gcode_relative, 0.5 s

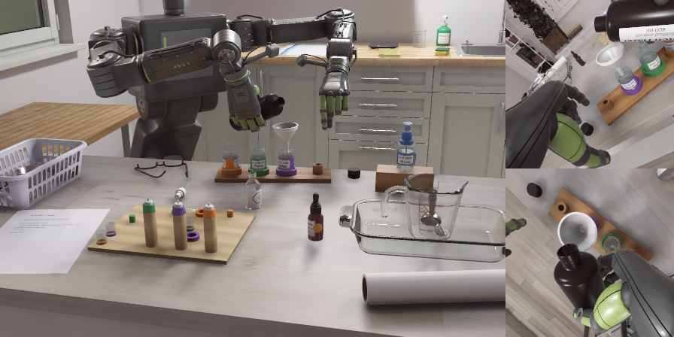R 465 24 160, -61 65 -45, 46 -17 -87, 48, tips 16 16 124, 22 79 125, 4 80 126, -13 76 122, -28 72 109. L 541 185 115, 15 -14 -98, -69 69 -21, 53, tips 15 0 124, 15 -93 125, 6 -43 74, -10 -40 66, -21 -40 59. Base. Camera 1732 -747 512, -81 48 -32, 52 86 -3

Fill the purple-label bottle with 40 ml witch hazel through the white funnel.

T1 G91 G1 X-2.0 Y0.2 Z-1.3 A-1.9 B9.7 C-0.2 S33.7
